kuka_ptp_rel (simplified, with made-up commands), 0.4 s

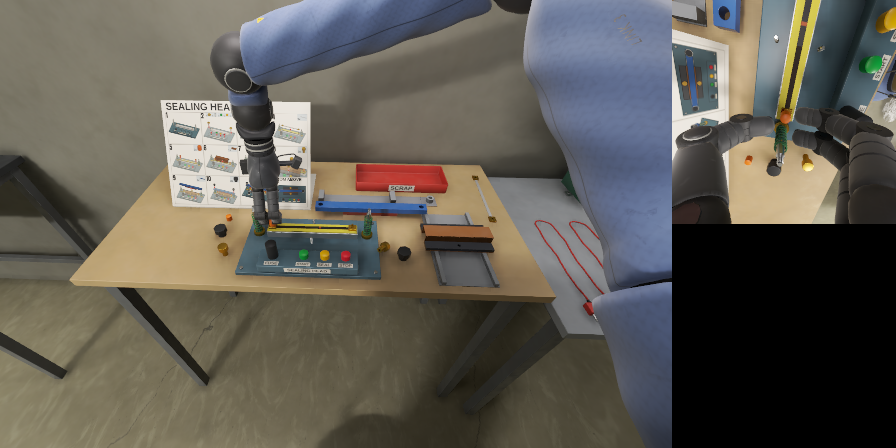R joints 114 9 -112 101 -68 20 1, 706 114 83, 0 0 -100, -100 -1 0, 22, tips 0 -23 159, 15 21 160, -15 21 160. Torso joints 603. Base. Head -4 43. Camera 138 -9 574, 72 -5 -69, -7 -100 0

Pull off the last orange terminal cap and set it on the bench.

PTP_REL {A1 -2.34, A2 0.23, A3 -0.39, A4 0.43, A5 0.77, A6 -2.55, A7 5.44}
GRIP(22.2)
SET_torso({t1 2.4})
